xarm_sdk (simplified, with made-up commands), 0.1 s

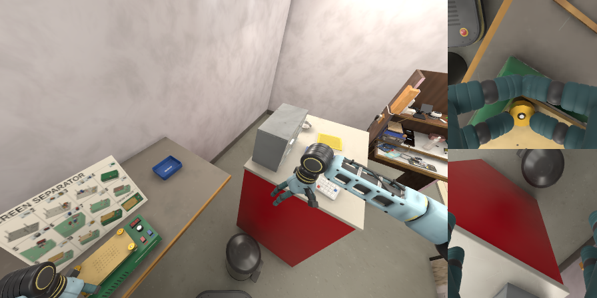R 418 -257 255, 0 0 -100, 0 100 0, 112, tips 19 -66 131, 19 66 131, -19 66 131, -19 -66 131. L 156 452 99, -8 1 -100, 8 100 0, 0, tips 19 5 107, 19 -5 107, -19 -15 108, -19 14 108. Base. Head 0 43. Camera 134 0 776, 73 0 -68, 0 -100 0
right.set_servo_cartesian([418.2, -257.2, 255.1, -180.0, 0.0, -179.9])
right.set_gripper_position(850)
right.move_thumb(18.6, -65.9, 131.1)
right.move_index(18.6, 65.8, 131.2)
right.move_middle(-18.6, 65.8, 131.2)
right.move_ring(-18.6, -65.8, 131.2)
left.set_servo_cartesian([155.7, 451.9, 99.3, 179.8, -4.9, 175.3])
left.set_gripper_position(0)
left.move_thumb(18.6, 4.7, 106.9)
left.move_index(18.6, -4.7, 107.3)
left.move_middle(-18.6, -14.6, 108.3)
left.move_ring(-18.6, 13.9, 108.4)
base.move(0.0, 0.0, 0.0)
head.move(0.0, 43.0)

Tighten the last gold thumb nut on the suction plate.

right.set_servo_cartesian([418.2, -257.1, 255.0, -180.0, 0.0, -179.9])
right.move_thumb(18.6, -65.8, 131.2)
right.move_index(18.6, 65.7, 131.2)
right.move_middle(-18.6, 65.7, 131.2)
right.move_ring(-18.6, -65.7, 131.2)
left.set_servo_cartesian([155.7, 451.8, 99.1, 179.9, -4.9, 175.0])
left.set_gripper_position(3)
left.move_thumb(18.6, 14.7, 108.9)
left.move_index(18.6, -11.7, 107.3)
left.move_middle(-18.6, -14.6, 106.3)
left.move_ring(-18.6, 13.9, 106.4)
